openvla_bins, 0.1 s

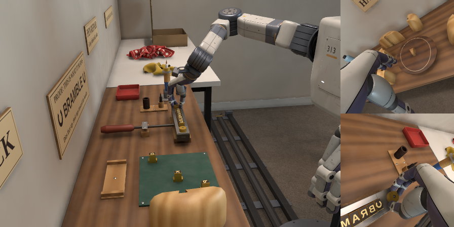R 28 -36 1202, 3 91 42, -68 -28 67, 17, tips 14 30 124, 24 62 126, 7 62 125, -10 40 63, -21 39 57. L 251 95 416, 3 91 42, 96 -15 25, 96, tips 15 12 123, 21 -106 124, 4 -106 125, -13 -107 122, -28 -104 102. Base. Camera 539, -3 -91 -42

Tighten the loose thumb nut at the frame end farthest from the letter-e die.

128 128 128 129 160 143 4 128 128 128 128 128 128 128 128 128 128 128 128 128 128 128 128 128 128 128 128 128 255 128 128 128 128 128 128 128 128 128 128 128 128 128 128 128 128 128 128
